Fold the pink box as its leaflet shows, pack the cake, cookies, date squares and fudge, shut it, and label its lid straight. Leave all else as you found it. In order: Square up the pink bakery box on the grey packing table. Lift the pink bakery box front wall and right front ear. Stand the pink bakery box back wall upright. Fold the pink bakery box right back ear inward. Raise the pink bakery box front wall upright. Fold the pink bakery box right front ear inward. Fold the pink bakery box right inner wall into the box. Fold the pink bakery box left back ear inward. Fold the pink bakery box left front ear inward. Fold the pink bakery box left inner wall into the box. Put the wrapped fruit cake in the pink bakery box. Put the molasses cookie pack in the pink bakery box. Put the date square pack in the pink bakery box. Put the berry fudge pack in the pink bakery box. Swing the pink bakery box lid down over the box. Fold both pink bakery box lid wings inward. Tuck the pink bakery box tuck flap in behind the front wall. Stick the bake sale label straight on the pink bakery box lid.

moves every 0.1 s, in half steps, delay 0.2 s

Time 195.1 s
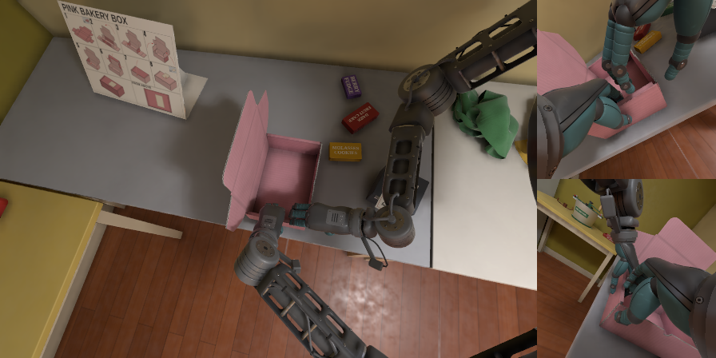C571 R510668274461592510411460522051t515514624i521580625m504579625r488580622e586636348 L491679276500600500483500401004t515452623i521434625m504432625r488431621e550618194

hold
hold
R502506504500498500500 Lt504480490i500512497m500506498
R504512508 Lt503483492i500510497m500505498r500504499
R503514510500498500500 Lt503486494i500508498
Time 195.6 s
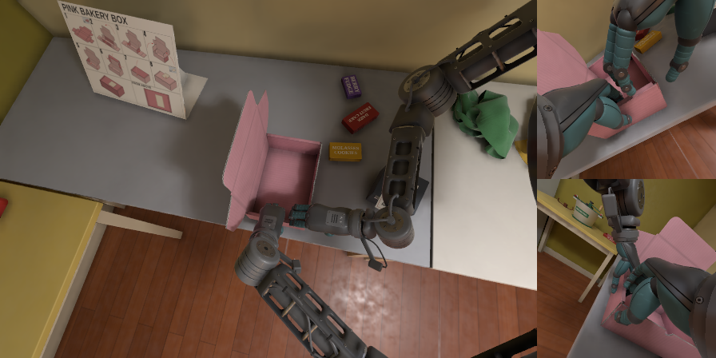C571 R510669274461592510411460522051t515514624i521580625m504579625r488580622e586636348 L491679276500600500483500401004t515452623i521434625m504432625r488431621e550618193

R501514506 Lt502488495i500507498m501504499
R502514504 Lt502489495i500506498m501503499r500503499
R503514502 Lt502490495
R502514504 Lt502491496i500505499m500503499
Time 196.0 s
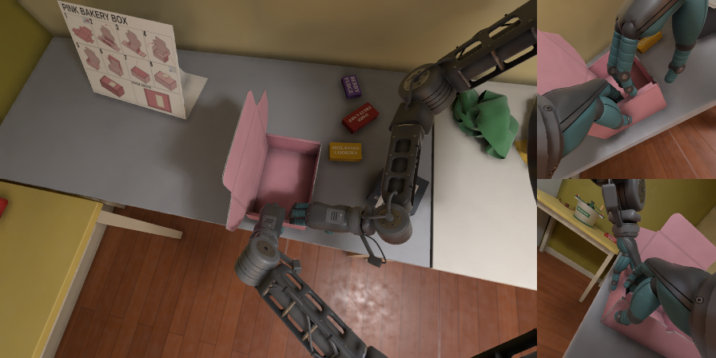C571 R510671275461591509411459520051t515514624i521580625m504579625r488580622e587637350 L491679276500600500483500401005t516453623i521434625m503432625r487431621e550618193

Ri500498501
Ri500497501 Lt502492497
Lr500503499
Ri501496500
